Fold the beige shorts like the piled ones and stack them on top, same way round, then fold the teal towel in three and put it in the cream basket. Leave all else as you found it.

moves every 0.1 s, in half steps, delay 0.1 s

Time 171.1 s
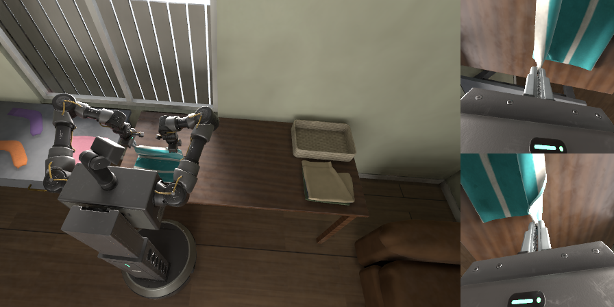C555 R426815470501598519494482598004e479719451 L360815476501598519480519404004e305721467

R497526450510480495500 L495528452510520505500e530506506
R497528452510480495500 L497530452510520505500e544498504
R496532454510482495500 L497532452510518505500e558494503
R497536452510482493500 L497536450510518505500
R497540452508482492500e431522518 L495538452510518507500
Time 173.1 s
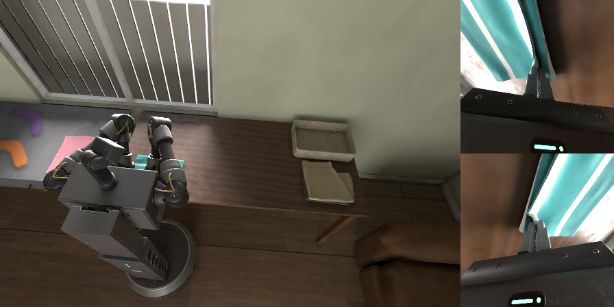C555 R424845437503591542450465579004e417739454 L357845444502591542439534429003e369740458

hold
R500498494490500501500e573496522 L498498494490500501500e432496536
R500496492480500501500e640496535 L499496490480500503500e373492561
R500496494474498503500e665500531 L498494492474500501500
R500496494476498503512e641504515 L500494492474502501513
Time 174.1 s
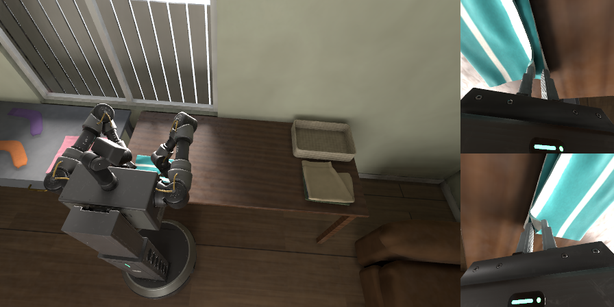C555 R424844435501597524450479584016e449739460 L357844441501597524438520424016e341737469

hold
hold
L500498498
hold
hold
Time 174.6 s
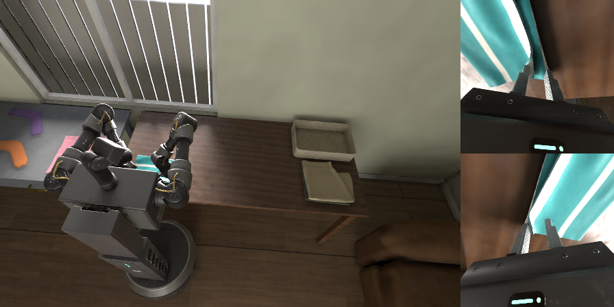C555 R424844435501597524450479584029e449739460 L357844441501597524438520424029e341737469

R502500498496500500500 L498500498496500500500
R502500494492500500500 L496500494492500500500
R505502490490500501500 L492502492488500501500
R507502486486500501500 L491502487486500501500
R511502481482500501500 L489500483482500501500
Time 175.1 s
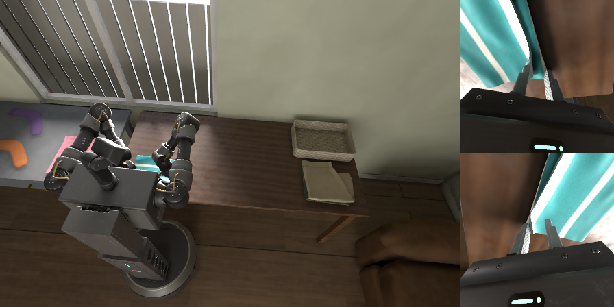C555 R425844434501598519450484585029e456739459 L356844440500598518438515423029e334737471

R513500477478500501500 L487500479478500501500
R515500473478500501500 L481502475478500501500
R518500471478500501500 L477502473480500501500
R515500475482502501500 L481498477482498501500
R511494485484506501506 L489492483484494501506e452504501
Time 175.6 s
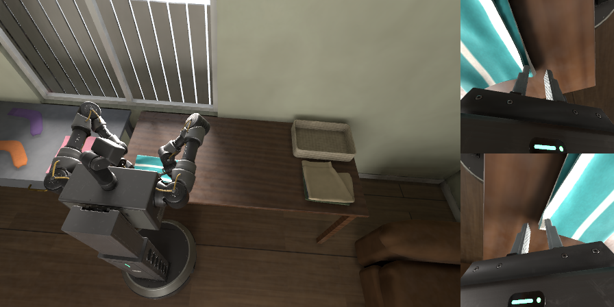C555 R428844428500600502451498587029e467739458 L352844435500600502438502422029e322738472

R502476492490514501500 L498476492490490499500
R496458498496520500512 L502460498496484500510
R492456502500524498500 L506458500500480502500
R490466503502524498506 L510466503502478502506
R488478507502526500500 L516476507502476500500
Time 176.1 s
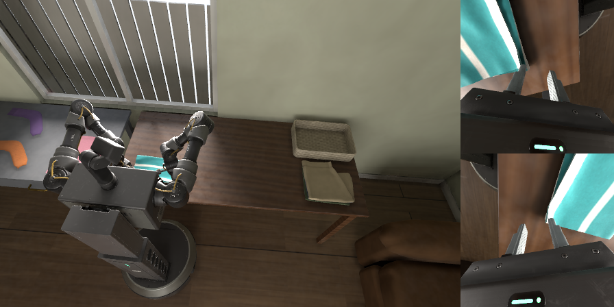C555 R428837427500600495465504593047e470731456 L351837433500600495448495414047e316731471

R485484513502526500507 L517484511502474500507
R481488521504528498500 L521488517504472500500
R477490523504528498506 L523490521504472500506
R475492525504526500500 L527492523504474500500
R472494529502524500504 L529494526504476500504e522482495
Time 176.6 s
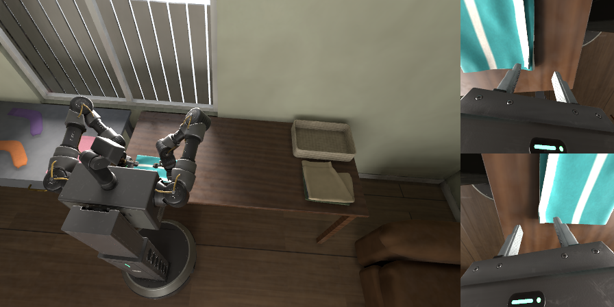C555 R424833430500600498486502599060e467727456 L356833436500600497468498405061e319727470

R475496527502522500500 L527496525502478500500
R479496523502518500500 L523498521502482500500
R485498517502512500500 L515498515502488500500
R489500511502508500500 L511500511502492500500
R494500506 L508500506
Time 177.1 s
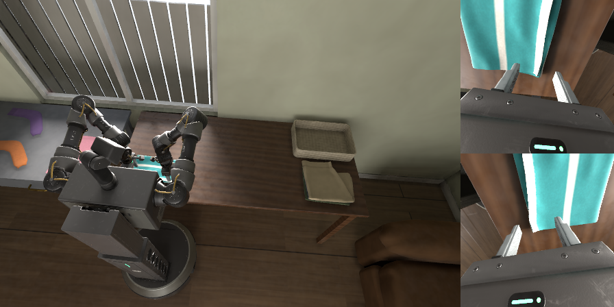C555 R418832437500600500504500600064e463726456 L362832442500600500486500401065e323724469

R498500502500502500500
hold
hold
R496508500 L504508498500498500500
R494518498500502500494 L508516498500498500494
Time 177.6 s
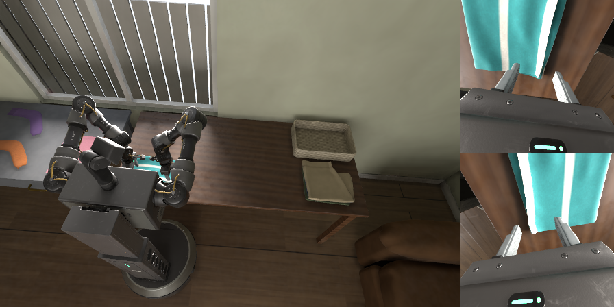C555 R418832437500600500506500600064e463726456 L363832443500600500487500401065e324724469

R492526498 L510526499500496500500
R492530500500504498490 L510530497500496500490
R492532500 L510532497500496500500
R494534500500502500500e484528505 L508534498
R496534500 L504534500500498500500
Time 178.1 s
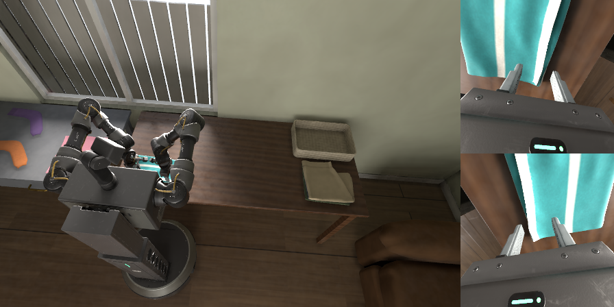C555 R416840437501600500508500600054e459733458 L366839442500600500490500400055e328732471

R498532500 L504534500
R498528500 L502528500
R498522500502500500497 L500522498500500500497
R500512498 L500512498
R500504500
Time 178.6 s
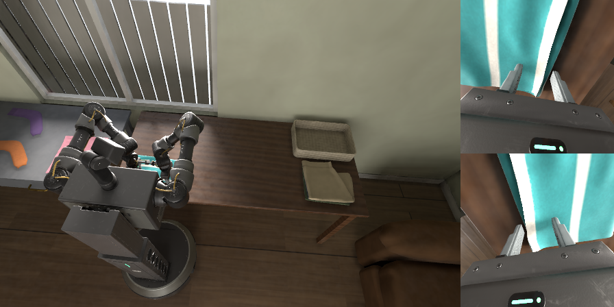C555 R415847437500600500509500600051e457740459 L366847442500600500491500400052e329739472

hold
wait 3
R500500500 L500500500
R500502500 L500502500
R500504500 L500504500
R500506500 L500506500
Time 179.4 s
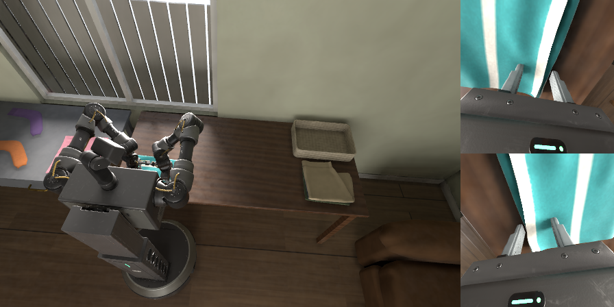C555 R415847437500600501509499600051e457740459 L366847442500600500491500400052e329739472

L500506500
R500504500 L500506500
R500506500 L500506500
hold
L500504500
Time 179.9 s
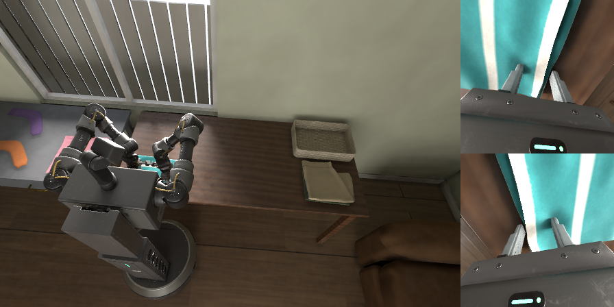C555 R415848437500600501509499600051e457741459 L366848442500600500491500400051e329741472

R500502500
R500504500
L500504500
R500504500498500500495 L500504500500500500495
R502502502 L500504502
R502504504498502500490 L500504504498500500490
R502504506 L500504506
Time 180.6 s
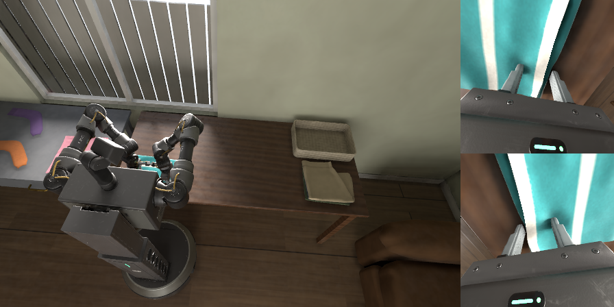C555 R415849437500600500509500600050e458741460 L366849442500600501491501400051e329741472

R500504504500500500495 L500504506500500500490
R500504506 L500504506
R502504504498500500495 L500506506500500500490
R502504504498500500500 L500504504498500500490
R502504504498500500495 L500504504498500500490
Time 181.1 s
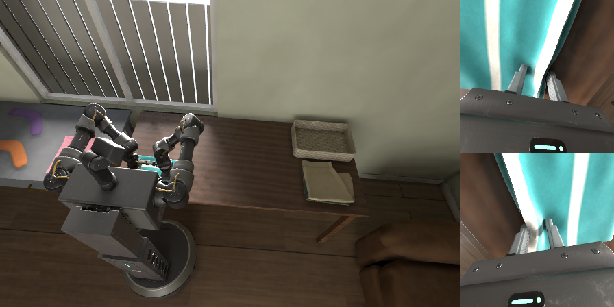C555 R415849439500600501509499600032e458741459 L366849443500600501491501400039e328741472

R502504506 L500504504498500500495
R502504504500500500494 L500506504498500502490
R502504506 L500506504498500502494
R502504504498500500495 L500504504498500500496
R502504506 L500504506
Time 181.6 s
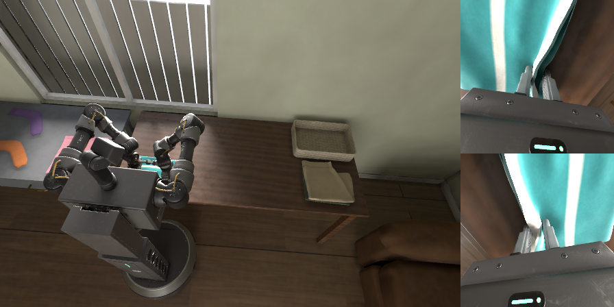C555 R415849440500600501509499600018e459741459 L367849445500600500491500400021e327741472

R502506504500500500491 L500506506500500500490
R502506504500500500491 L498506504500500500491
R502504502500500500494 L498504504500500500493
R502504502500500500494 L498506502500500502494
R502504502500500500495 L498506502500500502494
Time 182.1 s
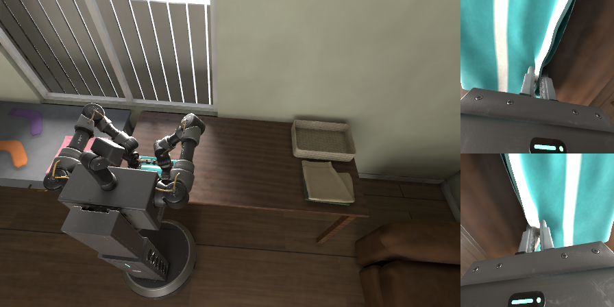C555 R415849440500600501509499600010e460741459 L367849445501600500491500400010e327741472

R502506502498500500495 L498506502500500502495
R502506502498500498495 L498504502498500500495
R502504502500500498500
hold
hold
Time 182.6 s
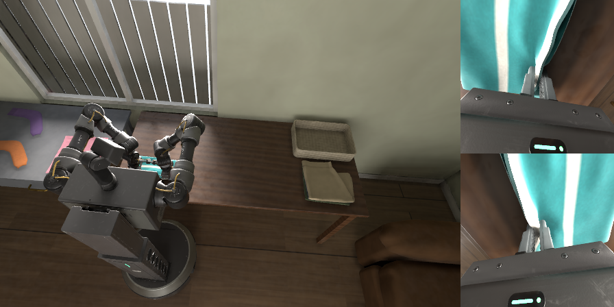C555 R415849441500600500509500600010e459741459 L367849446501600500491500400010e327741472

L498506500
hold
hold
L498506502500502502500
hold
hold
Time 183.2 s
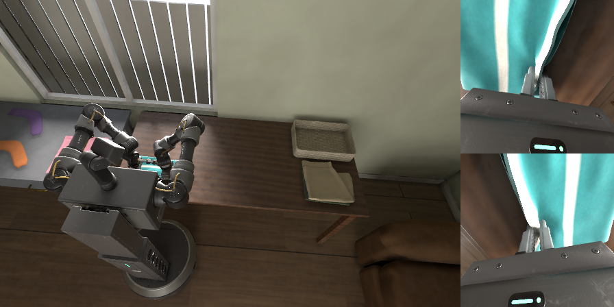C555 R415849441500600500509500600010e459741459 L367849446500600500491500400010e327741472

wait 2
R502496504 L498496502
R502488506 L498488504
R504476508 L498476508
R501464510 L499464510
R501452514 L501454514
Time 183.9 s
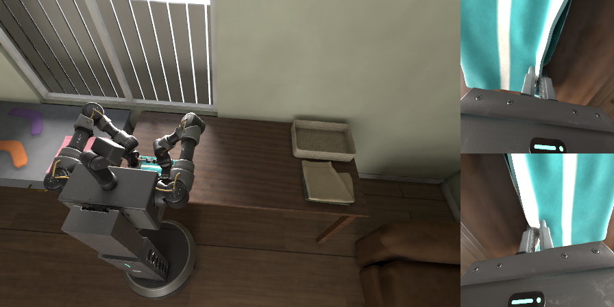C555 R416846442500600500509500600009e460739459 L367846446500600500491500400009e326738472

R501448520498500500500 L503448518
R503448526 L503448524
R502450534e519450489 L502450532
R504452538e515452487 L502452538
R502452538 L502454540
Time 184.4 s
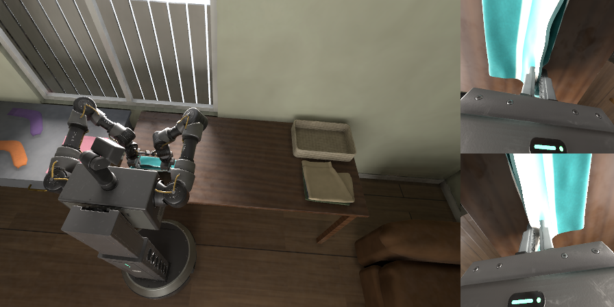C555 R416833448500600499509501600009e464727457 L367833452500600500491500400009e322726470

R502452540502500500500 L502452540
R504452540 L504450540502500500500e491454485
R506452542502500500500 L504452540504500500500
R504452542504500500500 L504452542504500500500
R504452542506500500500 L504452544504500500500
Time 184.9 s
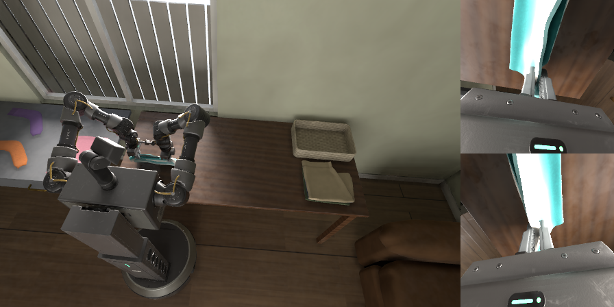C555 R417820459500600501509499600009e468715452 L368820463500600501491501400009e318714466

R504454542 L504452542504500500500
R504452536504500498500 L504452536506500500500
R502450532506500498500e497462484 L504450530506500500500
R501448524506500498500e497460482 L503448524506500500500
R501446520506500498500e501460480 L501446520506500498500
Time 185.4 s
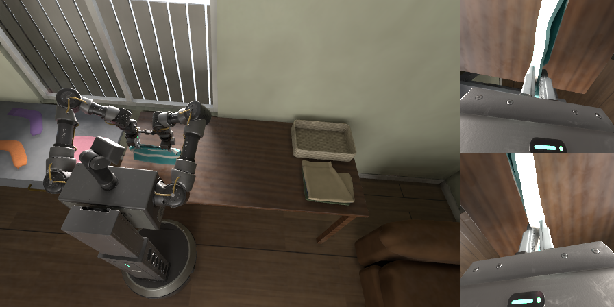C555 R418808468500600504509496599009e469708449 L369808473500600505491505401009e317707463

R501444516506500500500e503462478 L499444516506500498500
R501440516508500500500 L501442516508500498500
R501440514508500498500 L501440512508500500500
R501442510506500498500 L501442510506500500500
R500448508506500498500 L500448508506500500500
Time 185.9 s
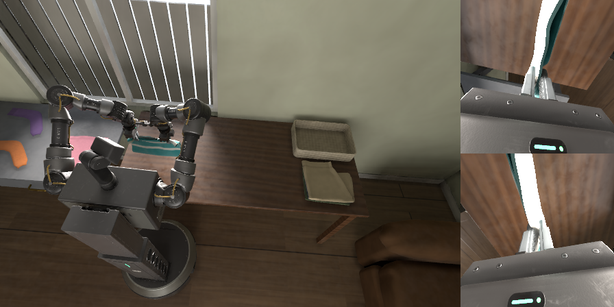C555 R418794473501599510509490599009e469698443 L370794477501599510491510401009e314698458

R500458506 L500456506
R500470504504500500500 L500468504504500500500
R500478502 L500478502
R502488500 L500490500
hold
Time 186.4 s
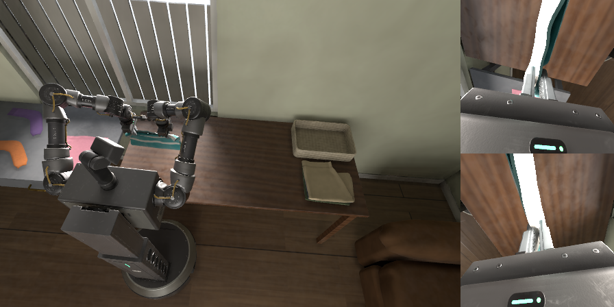C555 R418783474501599513509487599009e470692439 L370783478501599514491514401009e313692453

hold
hold
hold
hold
hold
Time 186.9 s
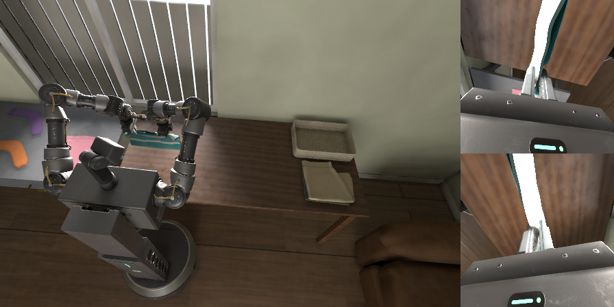C555 R418783474501599513509487599009e470692439 L370783478501599513491513401009e313692453

hold
hold
hold
hold
hold
